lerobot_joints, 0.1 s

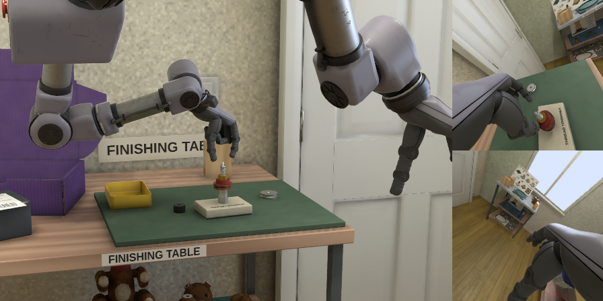R joints -45 118 120 16 -27 104, 487 -386 271, 0 0 -100, 100 0 0, 96, tips 15 -12 123, 26 105 124, 5 106 125, -16 106 122, -40 102 103. L joints -15 22 125 -3 -78 42, 393 393 163, 3 1 -100, -86 -50 -3, 26, tips 15 -18 124, 23 -74 126, 5 -44 74, -11 -40 66, -27 -38 59. Torso joints 787. Base. Camera -78 -1260 524, 27 94 -20, 96 -28 0
{"right_j1.pos": -44.9, "right_j2.pos": 117.8, "right_j3.pos": 119.6, "right_j4.pos": 16.1, "right_j5.pos": -26.7, "right_j6.pos": 103.5, "right_grip.pos": 100, "right_thumb_x.pos": 15.0, "right_thumb_y.pos": -12.0, "right_thumb_z.pos": 123.1, "right_index_x.pos": 25.9, "right_index_y.pos": 105.4, "right_index_z.pos": 124.4, "right_middle_x.pos": 5.0, "right_middle_y.pos": 106.3, "right_middle_z.pos": 125.3, "right_ring_x.pos": -16.1, "right_ring_y.pos": 106.2, "right_ring_z.pos": 121.7, "right_little_x.pos": -39.7, "right_little_y.pos": 102.0, "right_little_z.pos": 103.2, "left_j1.pos": -14.9, "left_j2.pos": 22.1, "left_j3.pos": 124.9, "left_j4.pos": -3.2, "left_j5.pos": -78.4, "left_j6.pos": 41.9, "left_grip.pos": 27, "left_thumb_x.pos": 15.0, "left_thumb_y.pos": -18.3, "left_thumb_z.pos": 124.4, "left_index_x.pos": 22.9, "left_index_y.pos": -74.4, "left_index_z.pos": 126.0, "left_middle_x.pos": 5.0, "left_middle_y.pos": -43.6, "left_middle_z.pos": 74.1, "left_ring_x.pos": -11.3, "left_ring_y.pos": -40.3, "left_ring_z.pos": 65.5, "left_little_x.pos": -27.0, "left_little_y.pos": -37.5, "left_little_z.pos": 59.3, "t1.pos": 787.2, "forward.pos": 0.0, "left.pos": 0.0, "turn_left.pos": 0.0}

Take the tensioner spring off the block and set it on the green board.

{"right_j1.pos": -44.8, "right_j2.pos": 117.7, "right_j3.pos": 119.6, "right_j4.pos": 16.2, "right_j5.pos": -26.7, "right_j6.pos": 103.4, "right_grip.pos": 100, "right_thumb_x.pos": 15.0, "right_thumb_y.pos": -12.0, "right_thumb_z.pos": 123.1, "right_index_x.pos": 25.9, "right_index_y.pos": 105.4, "right_index_z.pos": 124.4, "right_middle_x.pos": 5.0, "right_middle_y.pos": 106.3, "right_middle_z.pos": 125.3, "right_ring_x.pos": -16.1, "right_ring_y.pos": 106.2, "right_ring_z.pos": 121.8, "right_little_x.pos": -39.7, "right_little_y.pos": 102.0, "right_little_z.pos": 103.2, "left_j1.pos": -14.4, "left_j2.pos": 21.2, "left_j3.pos": 123.9, "left_j4.pos": -3.6, "left_j5.pos": -78.2, "left_j6.pos": 41.1, "left_grip.pos": 23, "left_thumb_x.pos": 15.0, "left_thumb_y.pos": -22.3, "left_thumb_z.pos": 124.4, "left_index_x.pos": 22.9, "left_index_y.pos": -69.4, "left_index_z.pos": 126.0, "left_middle_x.pos": 5.0, "left_middle_y.pos": -43.7, "left_middle_z.pos": 73.6, "left_ring_x.pos": -11.5, "left_ring_y.pos": -40.2, "left_ring_z.pos": 65.7, "left_little_x.pos": -27.4, "left_little_y.pos": -38.0, "left_little_z.pos": 58.8, "t1.pos": 787.2, "forward.pos": 0.0, "left.pos": 0.1, "turn_left.pos": 0.0}
